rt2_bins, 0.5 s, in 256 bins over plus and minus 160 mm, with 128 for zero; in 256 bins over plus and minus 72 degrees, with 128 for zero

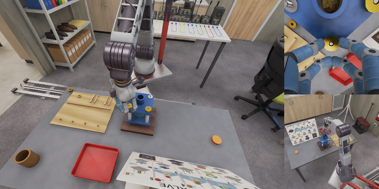R 733 -304 970, 0 1 -100, 98 18 0, 20, tips 18 -18 145, 18 18 146, -18 5 142, -18 -5 142. Base. Camera 1062 -397 1422, -60 31 -73, 43 90 4

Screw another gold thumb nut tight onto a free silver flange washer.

0 125 128 128 128 128 107 244 128 128 128 128 128 128 128 128 128 128 128 128 128 128 128
